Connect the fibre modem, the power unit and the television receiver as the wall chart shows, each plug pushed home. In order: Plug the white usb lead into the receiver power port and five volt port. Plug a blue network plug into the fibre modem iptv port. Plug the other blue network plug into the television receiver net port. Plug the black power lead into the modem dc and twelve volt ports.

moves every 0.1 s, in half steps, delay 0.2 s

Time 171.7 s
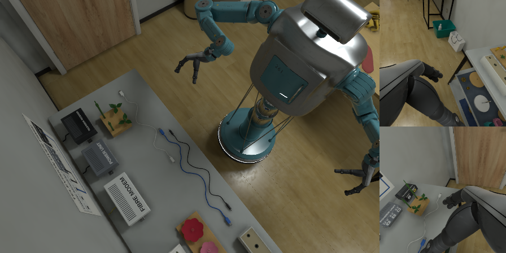C568 R508757415460564434433529568096t515488623i521606624m504606625e531740496 L682778297427568490449457574096t515512623i521394624m504394625e726773380

hold
Lm500502500
Li498500500m500519499
Li496500500m500544485
Li495500500m501554462
Lm502539457
Li498500500m502516470
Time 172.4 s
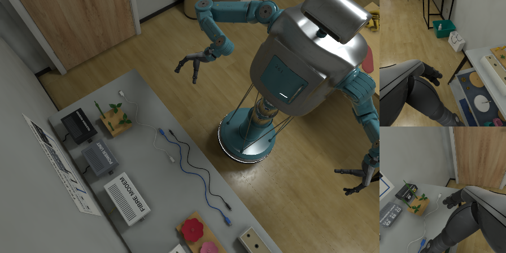C568 R508757415460564434433529568096t515488623i521606624m504606625e531740496 L682778297427568490449457574091t515512623i519395624m504418622e726773380

Lm501504488
Lm500501494
Lm500500496
Rm500498500 Lm500500497
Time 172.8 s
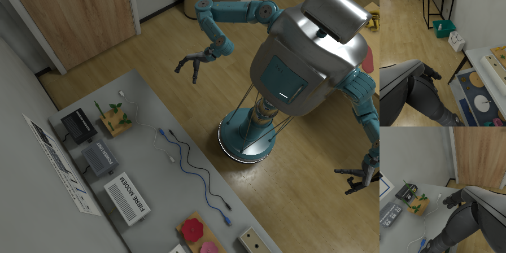C568 R508757415460564434433529568096t515488623i521606624m504606625e531740496 L682778297427568490449457574071t515512623i516395624m506456579e726773380

Ri498500500m500481499
Ri496500500m500456485
Ri495500500m501446462
Rm502461457
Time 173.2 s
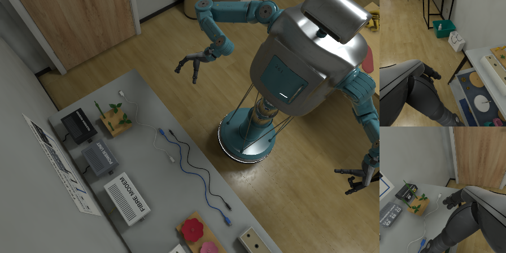C568 R508757415460564434433529568096t515488623i520606624m504593625e531740496 L682778297427568490449457574072t515512623i515394624m506456575e726773380

Ri498500500m502484470
Rm501496488
Rm500499494
Ri500499500m500500495
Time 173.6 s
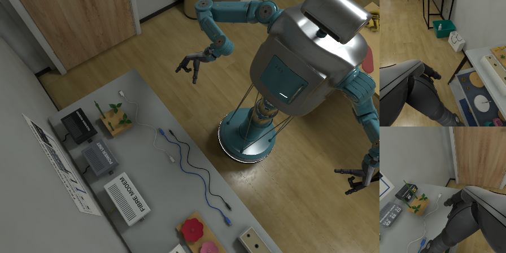C568 R508757415460564434433529568072t515488623i516605624m506544580e531740496 L682778297427568490449457574072t515512623i515394624m506456575e726773380

R500504496504494498500t500506501i500494501m500500497 L486500499500504502500t500494501i500505501
R499508492512488497500t500511501i500489501 L466502499500510504500t500489501i500511501
R497512488521480494500t500512501i500486498 L442504499497518506500t500488501i500512501
R495516484525476492500t500511499i499486492 L428504498497524506500t500490499i500512495
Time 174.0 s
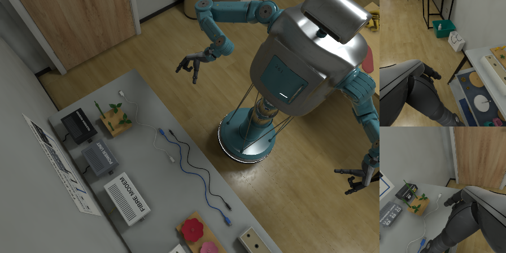C568 R508757415461565434432528568069t515489623i516602624m506544575e531740496 L681778297427568490450457575069t515511623i515396624m506456575e726773380

R496516482525472492500t500511493i500487484 L420502499497526508500t500490493i500513487
R498516482525472492500t500513485i501489486 L418502499497526508500t500488485i500513483
R497514484525472492500t500510484i501490491 L418500501495526508500t501489484i501510488
R499514484523470492500t500508489i501490497 L417496505495526508500t501491489i501510495
